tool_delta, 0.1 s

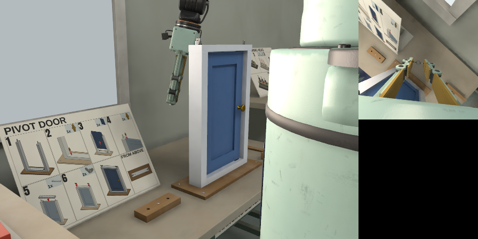R -24 175 1130, -22 98 1, 12 1 99, 39. Base. Camera 455, 0 23 97, 100 1 0

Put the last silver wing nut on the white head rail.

R493515447498498512490 B500500500
